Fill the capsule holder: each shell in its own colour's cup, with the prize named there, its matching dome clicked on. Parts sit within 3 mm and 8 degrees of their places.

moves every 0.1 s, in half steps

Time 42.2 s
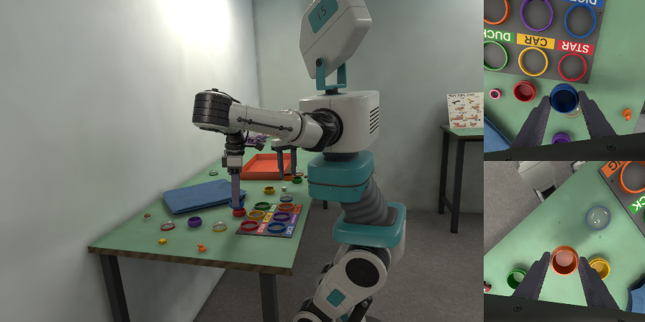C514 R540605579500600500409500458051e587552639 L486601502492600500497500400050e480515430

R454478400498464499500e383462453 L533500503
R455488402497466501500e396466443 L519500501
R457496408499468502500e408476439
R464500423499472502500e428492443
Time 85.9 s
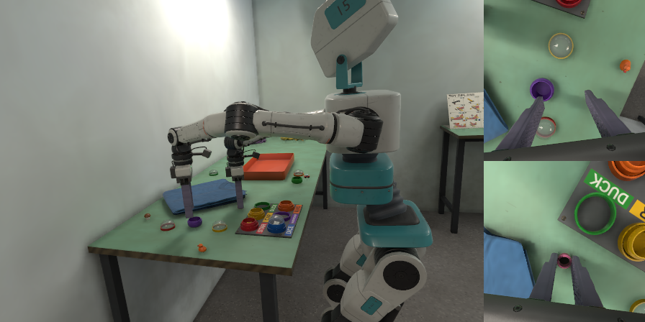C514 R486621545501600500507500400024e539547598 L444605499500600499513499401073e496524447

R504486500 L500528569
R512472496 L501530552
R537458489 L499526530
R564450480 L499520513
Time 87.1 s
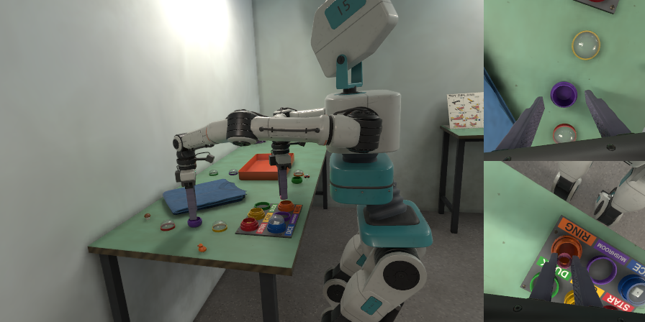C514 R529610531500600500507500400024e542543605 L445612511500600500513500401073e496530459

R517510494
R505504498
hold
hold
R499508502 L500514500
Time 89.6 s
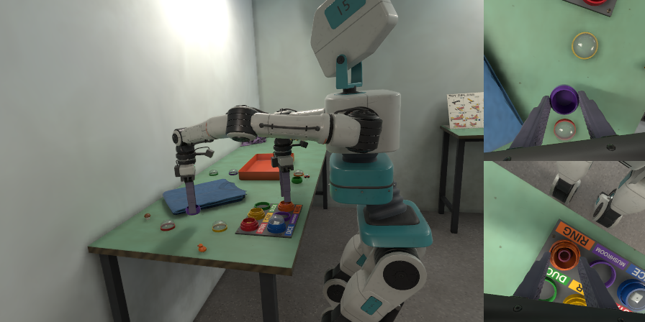C514 R531611530500600500507500400049e542544604 L444605511499600500513500401050e497527458

L502456501
R500500500 L500480500
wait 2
L500500500
R499500502 L502500501
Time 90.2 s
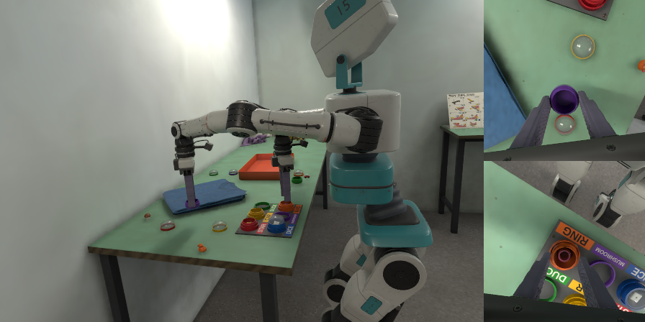C514 R531611530500600500507500400049e542544604 L445601511500600500513500401050e497524459

R503496510500502500500 L511500500500502500500
R506494522500504500500 L524500499500504500500
R512494546500508500500 L548500500500506500500
R519498570500510500500 L571500500500508500500
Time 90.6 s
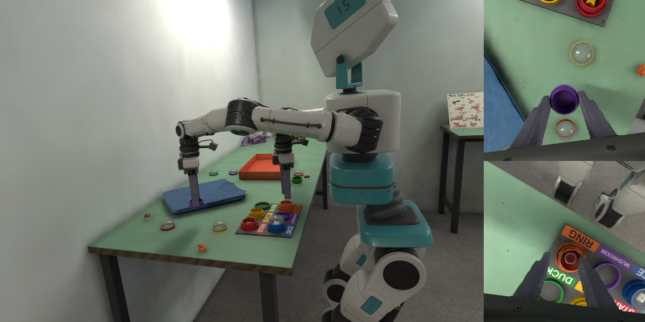C514 R533610535500600500504500400049e545543610 L450602511500600500510500401050e497521454

R524500590500514500500 L592500500501512498500
R528500602500516500523 L606498499501514498500
R529500606502516501500 L611500502501514498500
R529500606503516499500 L613500502499514497500e513472468
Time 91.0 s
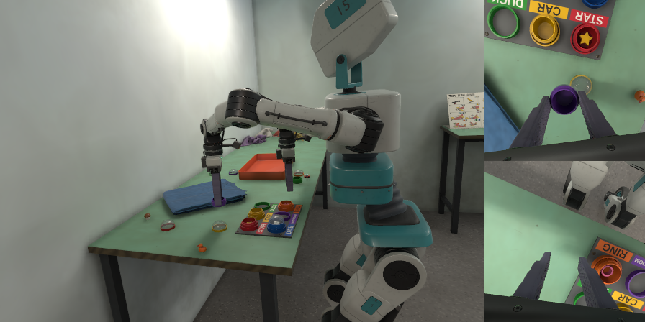C514 R539610556499600499492499400055e564543628 L472601511499600500501500400050e499515442

R529500606501516498500 L612500500499514497500e512472481
R530500609501518498500 L612500500499514497500e512472486
R530500609503518499500 L612502500499514497500
R529500606503516499500 L612506500499514497500
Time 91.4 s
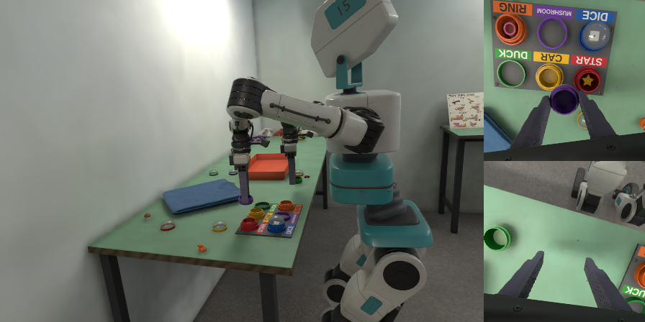C514 R545610577500600499481499402072e592541639 L493601510499600500491500400050e501509439

R529500606502516501500 L611512502501514498500
R529502606502518501500 L607522502501514498500
R526504597503516499500 L590532502501512498500e498496532
R522504580501512498500 L567538499499508497500
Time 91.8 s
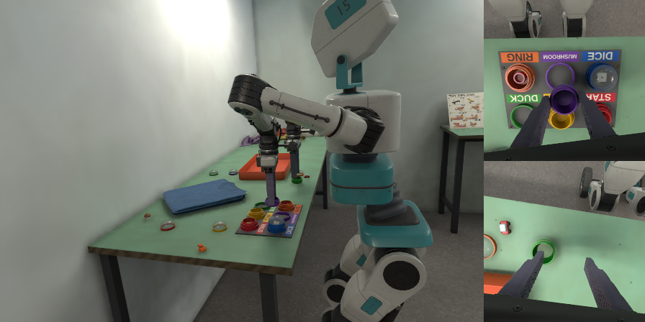C514 R553610602500600500468500405072e618539640 L519606509499600500480500402050e502507443

R513510553500508500500 L539534499
R508514529502504501500 L520528499500502500500
R504510512503502499500 L506516500
hold
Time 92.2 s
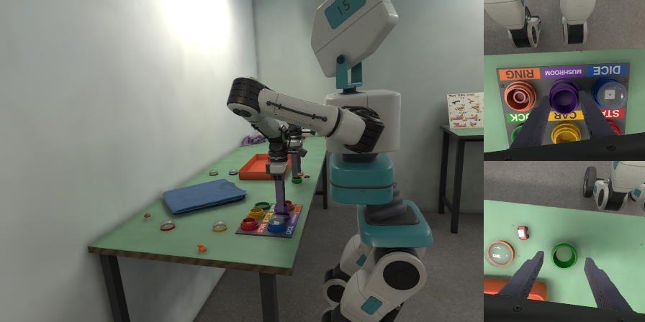C514 R555612610500600500464500407072e624538639 L525612509500600500478500402050e501509447

hold
hold
hold
R498512499 L498510499
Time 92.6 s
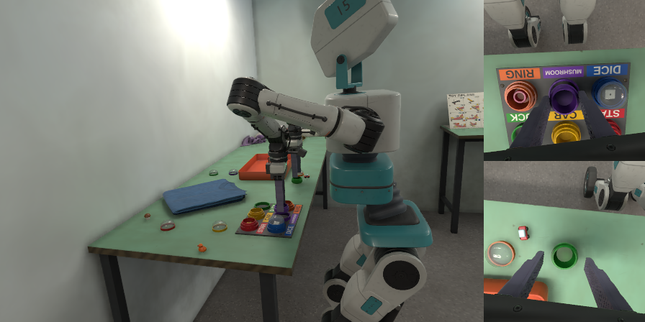C514 R555613610500600500464500407072e624538639 L524612509500600500478500402050e501509447

R498522499 L498520499
R500528500 L500524500
R500526500 L500522500
R498518499 L500516500
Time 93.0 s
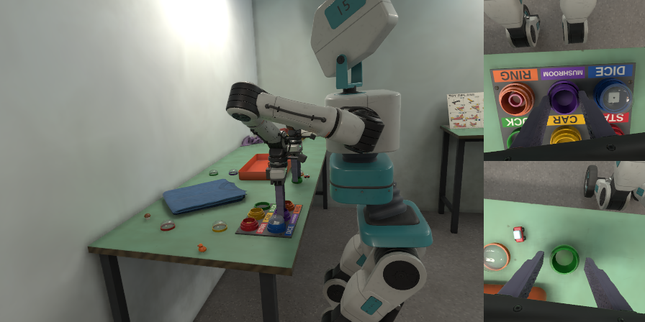C514 R555618610501600500464500407072e623539639 L524617509500600500478500402050e500512448

R500510500 L499510502
R500506500
R500502500 L500502500
hold
R500500500500500500472 L501500498500500500510
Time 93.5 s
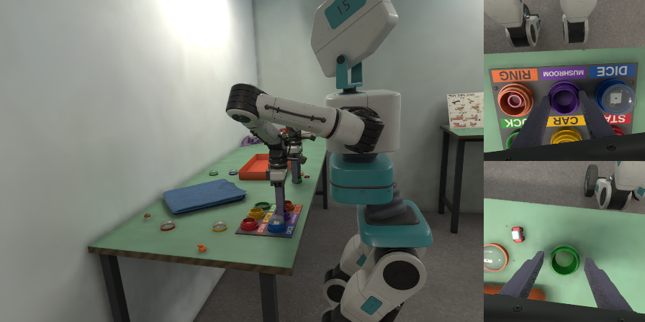C514 R555619610500600500464500407072e623539640 L524618509500600500478500402050e499513449

R500500500 L501500498500500500509
L500500500
hold
hold
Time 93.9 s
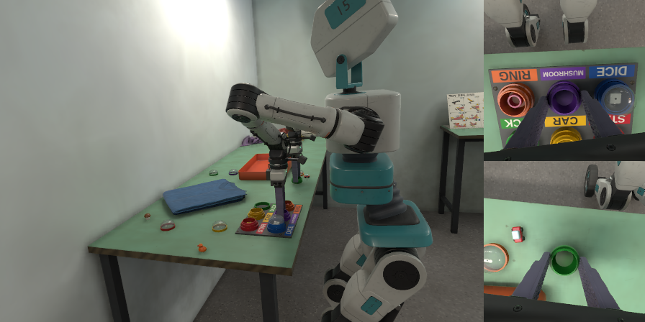C514 R555619610500600500464500407051e623539640 L524618509500600500478500402059e499513449

hold
R500498500 L500498500
R499490497500500500494 L500488500
R496480494 L500474500
R487466480 L495450496
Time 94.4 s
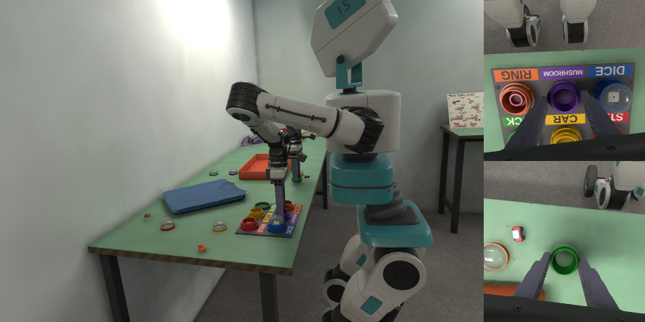C514 R555617609500600500464500407050e622539640 L524615509499600500478500402059e500511448

R476456462 L487432490
R464458440500500500500 L459440473e517474440
R452466421e400500503 L434462454498502499479e515490424
R446480409e381498496 L418482441e513510419
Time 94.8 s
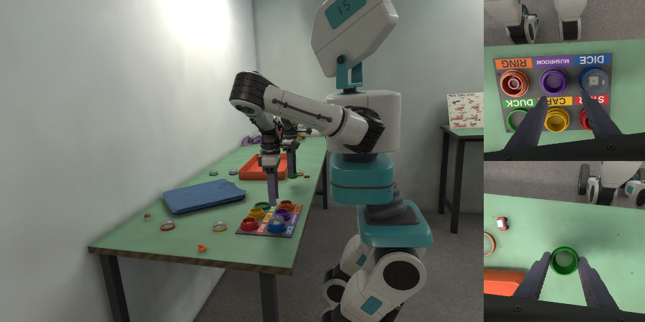C514 R549609599500600500464500407050e607539641 L518604505499600500478500402059e503506435

R443490406 L411496436500502500500e514518422
R444498404 L409500436500502500500e516518433
R442500403 L409500438
R441500405 L409500438499502502500
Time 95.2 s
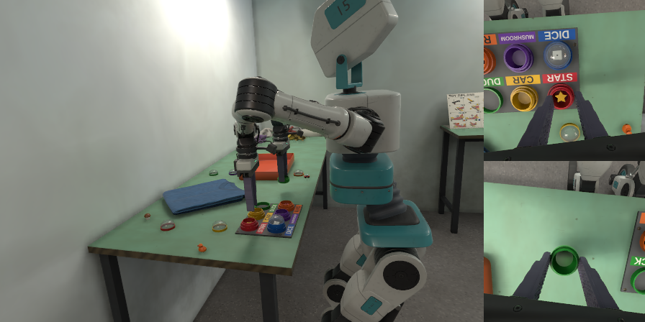C514 R534607577501600501464501407050e579540636 L496602491500600501477501403038e506511420

R443500406 L409502436
R444500404 L409502436499502502500
R444500404 L409502436e506516481
R443500406 L409508438499502502500e502512490
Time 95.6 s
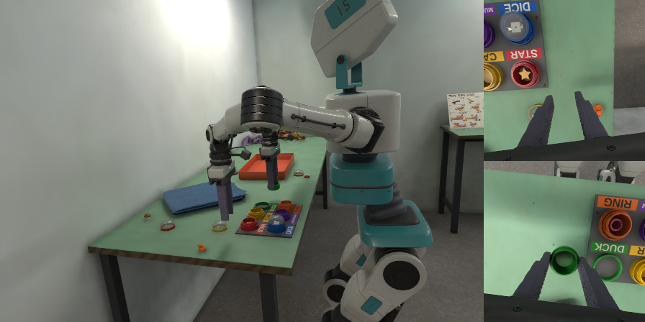C514 R522607559501600501464501407050e556541622 L478603479500600501475501403038e508515412

R443502410 L412518439
R451510422 L424530448499502502500
R464518440 L439538458
R477520465 L464534477499502502500
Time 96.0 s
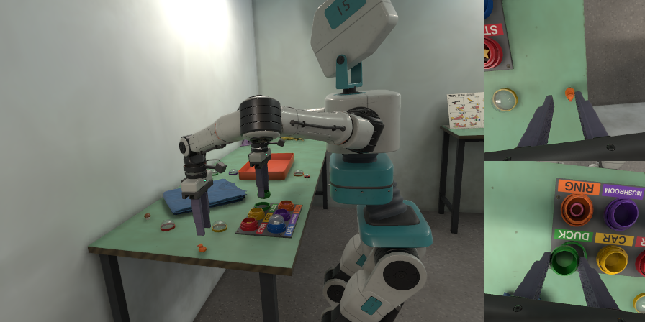C514 R510609539501600501464501407050e543543606 L459609466500600500474501403038e506520412

R490518483 L484526491
R496510494 L494514498
hold
hold
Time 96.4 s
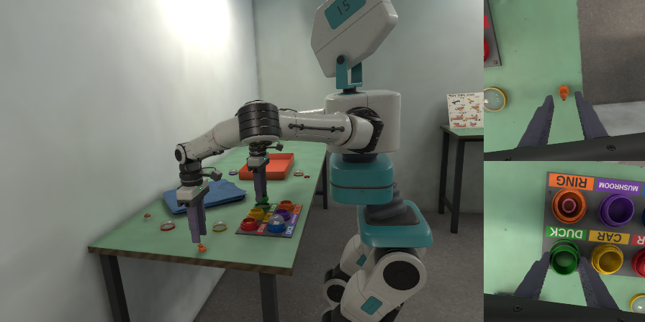C514 R508612537500600500464500407050e542544604 L456612464500600500474500404038e506522412

hold
R500500500
hold
R500506500 L499506502500498500500
R500516500 L499516504500494500500
R500522500 L499524504498494499500
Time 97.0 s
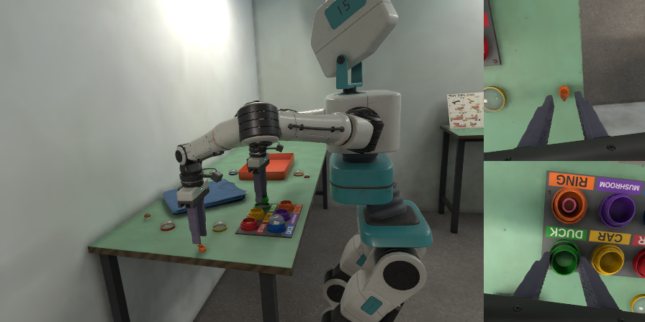C514 R508613537500600500464500407050e542545604 L456614465500600500476500403038e505523413

R500522500 L499526502
R499520502 L498520499500498500500
R500514500 L501514498
R500508500 L500508500
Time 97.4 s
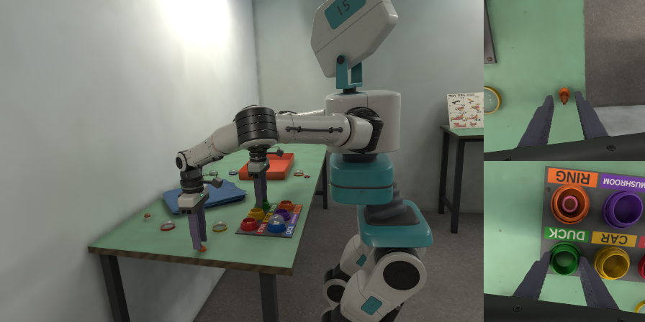C514 R508617537500600500464500407050e542547604 L456618465500600500477500403038e504525414

hold
hold
R500500500500500500510 L500500500500500500471
R500500500500500500509
hold
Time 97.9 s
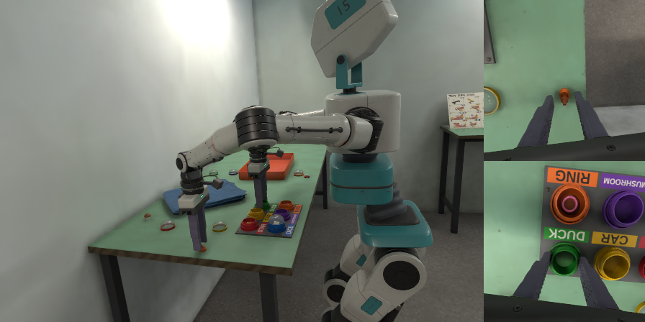C514 R508618537500600500464500407057e542547604 L456619465500600500477500403038e504525414

hold
hold
hold
R500498500 L500498500
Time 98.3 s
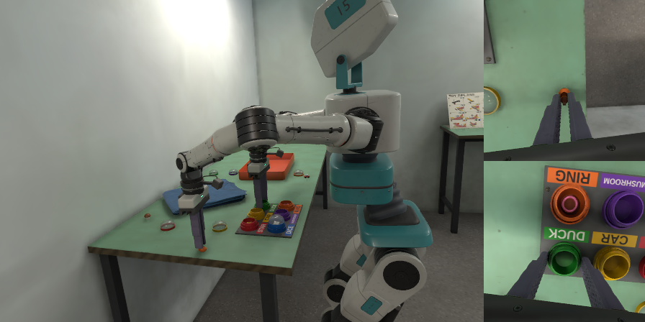C514 R508618537500600500464500407059e542547604 L456619465500600500477500403013e504525414

R500490500 L503486503500498500500
R501480503 L507472509500494500500
R508470518500502500500 L517460526500484500500e501474507
R517466537500504500500 L530456544500472500500e501466513
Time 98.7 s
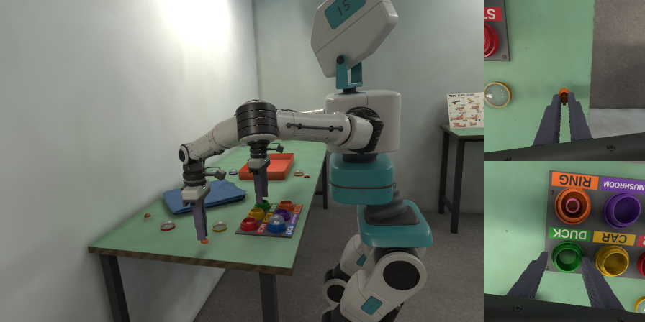C514 R509613540500600500463500407059e543545606 L459612469500600500486500401013e505522414

R531472562500508500500 L538462556500466500500
R541484581500510500514 L541474559501462498500
R543494591500510500500e569486579 L541484559501462498500
R546498594500510500500 L541492559500462500500
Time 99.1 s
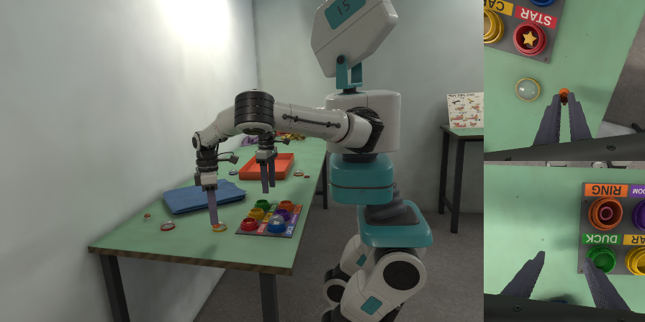C514 R517610555499600500457500410069e555542620 L467607480500600500511500401013e504517419

R548500597501512498500 L540496561500462500500
R548502597501512498500 L540498561500462500500
R548502597501512498500 L541500559503462499500e493482540
R546500596501512498500 L541500559503462499500e493480545
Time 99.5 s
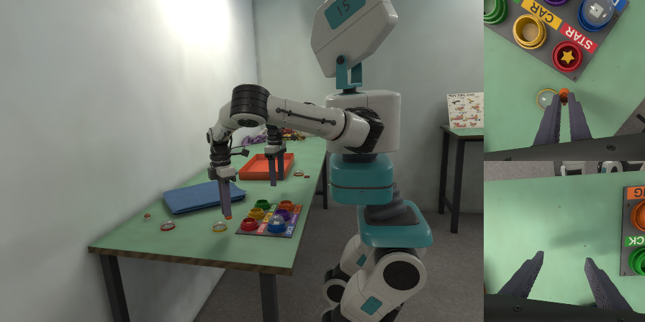C514 R528610576499600500449499414073e576541634 L476607493500600500538500408013e502513427

R546498596501510498500 L541500559500462500500e492486546
R546500596501510498500 L541500559500462500500e492488546
R548500597501512498500 L541500559502462501500
R548500597503512499500 L540500561502462501500
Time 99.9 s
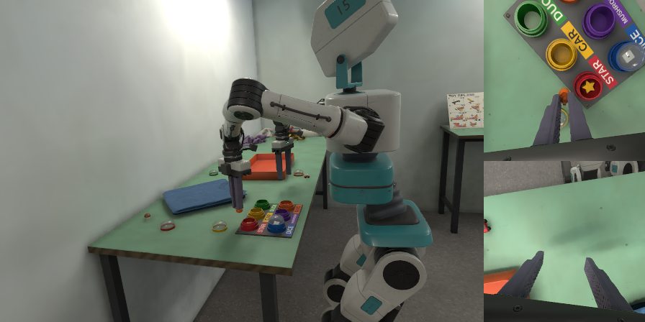C514 R539610596500600499442499418073e600540641 L486607506500600500563500422013e501510438

R548500597502512501500 L541500559500462500500
R546502596500512500500 L541500559501462498500
R546500596501512498500 L541500559501462498500
R546500596503510499500 L539500559500462500500e508486561
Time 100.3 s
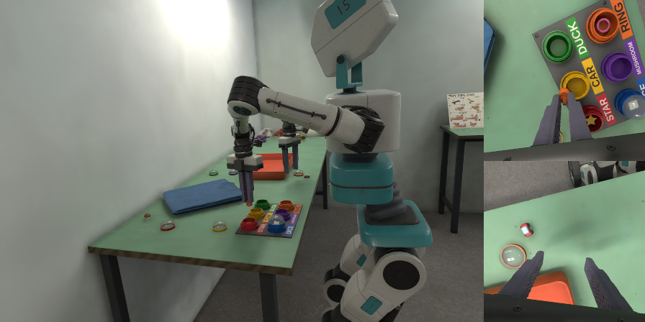C514 R551610620500600499435500424073e622538640 L496607520501600499585499447013e501508451

R546500594502510501500 L538498561502462501500
R544500589500512500500 L541498559502462501500
R537502575501510498500 L540500557500462500500
R529508561503506499500 L533504552500466500500
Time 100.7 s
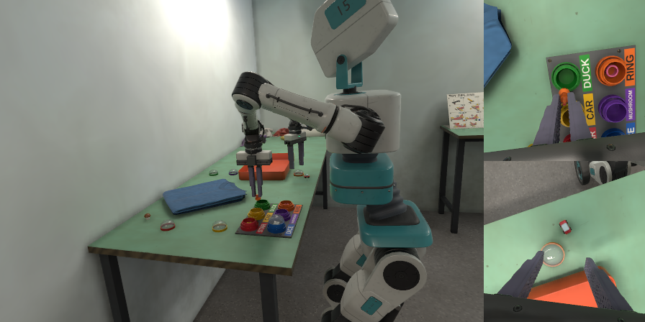C514 R561610637500600499429499429073e635537636 L505607532500600499596500473013e504506464

R519512540502504501500 L526508538502476501500
R510512519 L515510521502486501500
R504508506 L505508509
R501502503 L501504503
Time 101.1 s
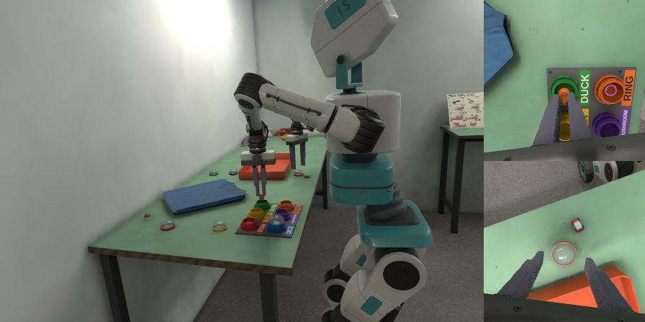C514 R563612641500600500428500430073e638536635 L508609537500600500598500482013e505506470

hold
L500500500500500500500
R498502499 L500502500
R497516501 L501514498
R499530502 L501526498
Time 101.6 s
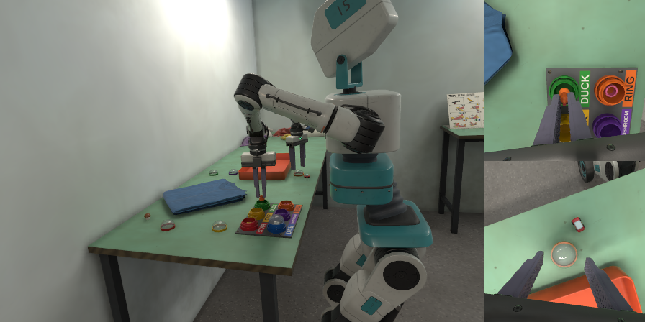C514 R563615642500600500428500430073e637536635 L508611536500600500598500482013e505507470

R500538500 L500528500
R500538500 L500522500
R500526500 L500512500
R500514500 L500506500
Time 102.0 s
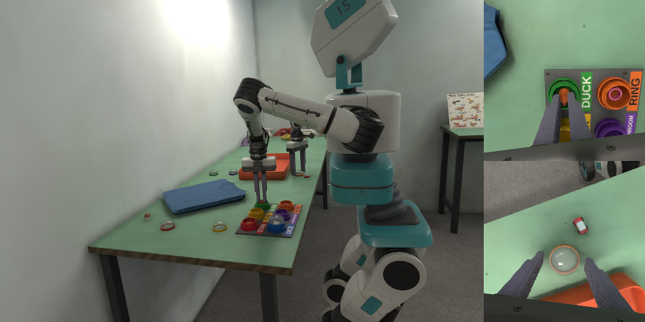C514 R563621642500600500428500430073e636536636 L508615537500600500598500482013e505509471

hold
hold
R500500500500500500471 L500498500500500500511
hold
hold
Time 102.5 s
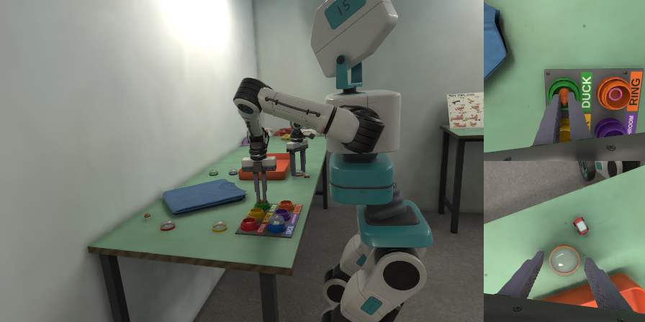C514 R563622642500600500428500430067e636536636 L508615537500600500598500482013e504509471

hold
hold
hold
R500496500
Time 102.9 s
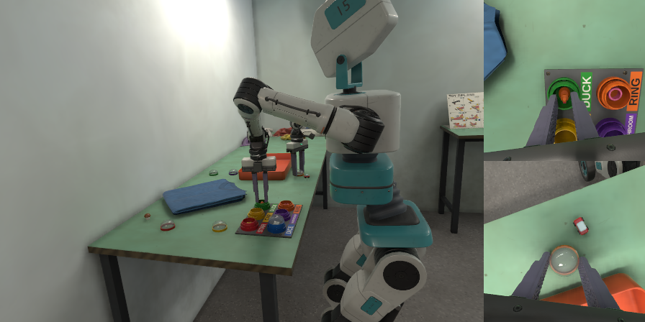C514 R563622642500600500428500430051e636536636 L508615537500600500598500482024e505509471

R500484500 L500494500
R500466500500500500490 L500486500500500500526
R501440498e507504499 L500482500
R500424500e507508499 L500482500e505486498
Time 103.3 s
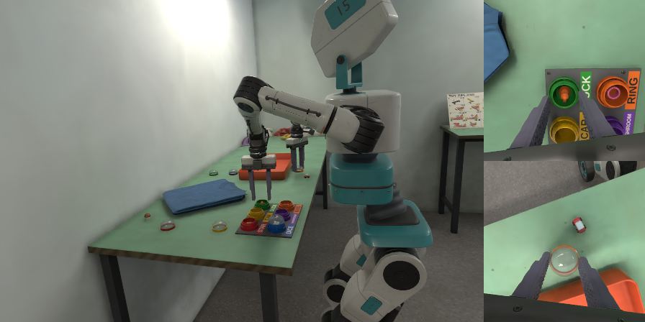C514 R563616642500600500428500430051e637536635 L508613537500600500598500482050e505508471

R500434500 L500488500
R500456500
R500480500
R500494500
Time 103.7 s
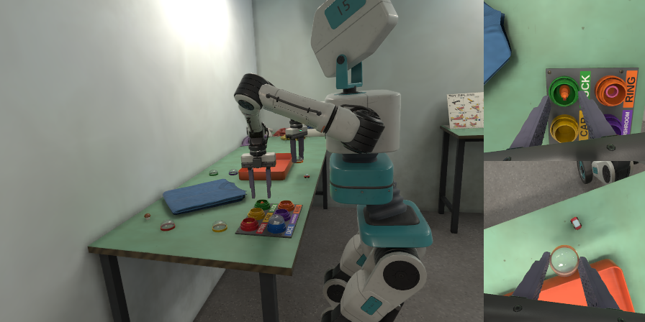C514 R563604642500600500428500430051e638537635 L508611537500600500598500482050e505507471

hold
R500500500
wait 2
R495500481 L493496497500502500500
R488500459500496500500 L481492494498506499500
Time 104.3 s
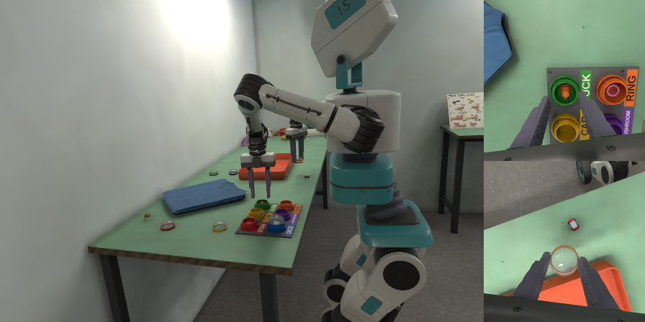C514 R562604639500600500428500430051e637537635 L507610536500600500598500480050e505507470

R481500430501492498500 L460494488496514500500
R475500406500488500500 L443500481493524501500
R473500395500488500500 L424500476492530503500
R475500391498488499500 L412500471491534505523
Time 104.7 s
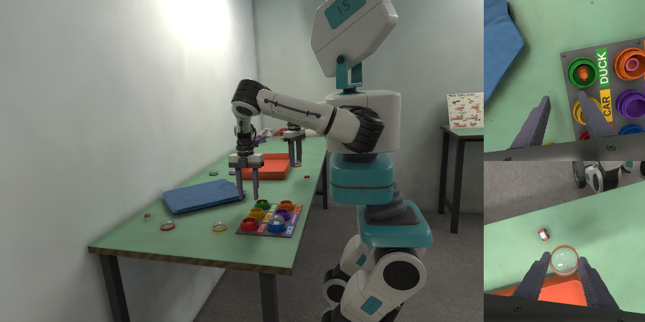C514 R557604622500600501434501425051e630537638 L496610533499600496594500465050e503510468

R475500391498488499500 L408500472490536504500
R472500392497488501500 L406500471490536504500
R472500392497488501500 L406500471491536507500
R474500393498488499500e392502502 L407500469493538508500
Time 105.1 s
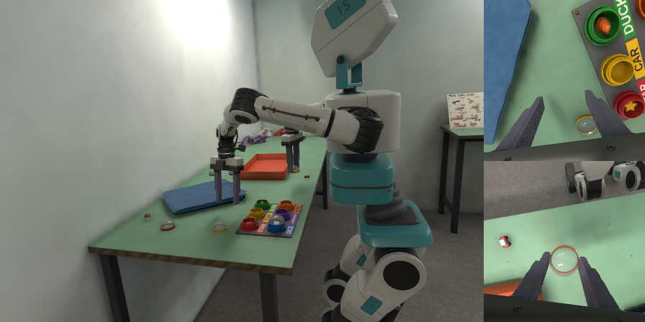C514 R550604595500600501442501419051e612539641 L473610527492599489579500439073e501516467

R474500393498488499500e383498492 L409500470493538508500
R472500392498488499500e376500481 L406500471493536508500
R472500392497488501500e375500467 L408500472492536510500
R471500394497488501500e377504453 L406500471492538510500
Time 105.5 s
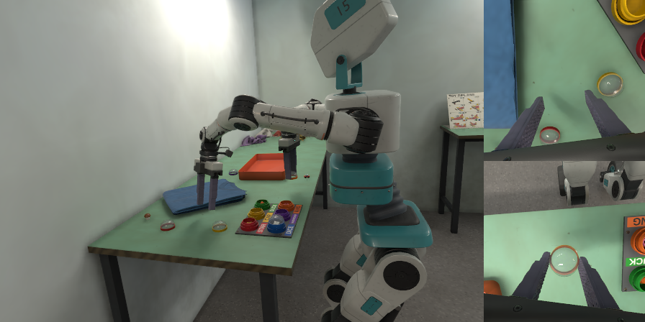C514 R543604572500600501449501414051e584538637 L452610521483598487559500419073e500521467

R472500392497488501500e379506441 L406500471494538510500
R472500392497488501500e385502428 L408500472496538511500
R474500393498488499500e394498421 L408500472496536511500
R474502393498488499500 L410498472496536509500
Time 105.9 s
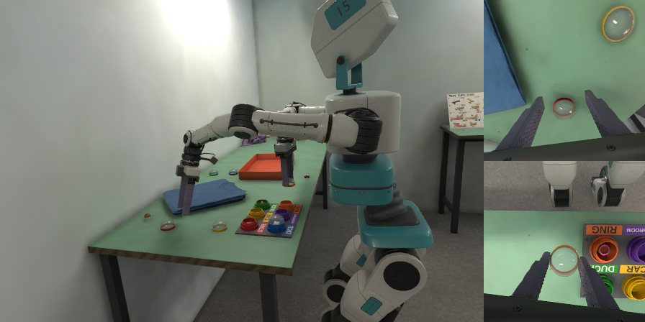C514 R536604549501600501457501410051e558539623 L432610515473596490535500406073e499526467

R473512395499488502500 L419500476496532509500
R475524402499488502500 L433502480496526509500
R483530431497492501500 L456506487499518508500
R491532462497496501500 L473508493500512504500
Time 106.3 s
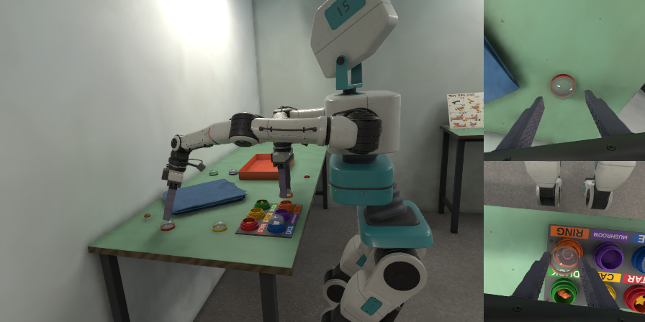C514 R531609531501600501464501407051e542541605 L419611511467594494518500402073e498532468

R495520485 L488506497
hold
L500500500
hold
R501502503 L498502499
